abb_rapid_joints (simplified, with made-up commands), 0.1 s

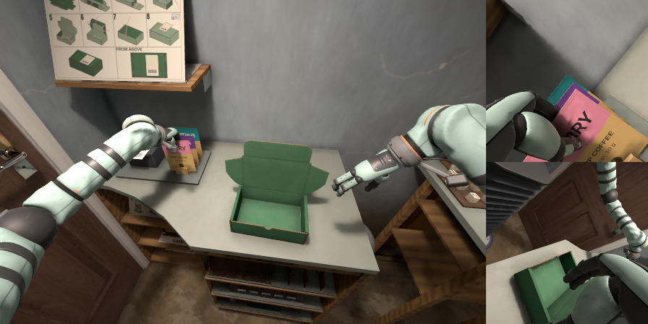R joints 56 58 -26 98 135 -104 -31, 493 -198 1001, 20 5 -98, -26 97 0, 60, tips 13 3 104, 17 76 105, 4 75 105. L joints 54 52 -31 79 58 -67 45, 679 333 935, 22 7 -97, -98 3 -22, 0, tips 13 -34 104, 17 -48 104, 3 -46 105. Torso joints 235. Base. Head 8 34. Camera 153 12 1367, 74 11 -66, 14 -99 -2
T_ROB_R: MoveAbsJ [55.7,57.7,-26.3,98.2,135.2,-103.8,-31.4], v10, fine, tool0;
T_ROB_R: g_MoveTo 59.7;
T_ROB_R: Set_thumb [12.9,3.2,104.4];
T_ROB_R: Set_index [17.3,75.6,105.4];
T_ROB_R: Set_middle [3.6,75.4,105.1];
T_ROB_L: MoveAbsJ [53.5,52.2,-30.6,78.8,57.9,-66.9,45.5], v10, fine, tool0;
T_ROB_L: g_MoveTo 0.0;
T_ROB_L: Set_thumb [13.3,-34.5,103.8];
T_ROB_L: Set_index [17.5,-48.3,104.5];
T_ROB_L: Set_middle [3.1,-45.9,104.6];
Set_torso [235.2];
Set_base [0.0,0.0,0.0];
Set_head [7.9,33.8];

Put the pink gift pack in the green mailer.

T_ROB_R: MoveAbsJ [55.7,57.7,-26.3,98.3,135.2,-103.8,-31.4], v10, fine, tool0;
T_ROB_R: g_MoveTo 59.6;
T_ROB_R: Set_thumb [12.9,3.1,104.4];
T_ROB_R: Set_index [17.2,75.8,105.3];
T_ROB_R: Set_middle [3.6,75.7,105.1];
T_ROB_L: MoveAbsJ [54.4,55.4,-29.0,80.0,66.9,-64.5,35.3], v150, fine, tool0;
T_ROB_L: Set_thumb [13.2,-36.2,102.8];
T_ROB_L: Set_index [17.4,-48.0,105.0];
T_ROB_L: Set_middle [3.1,-45.2,104.3];
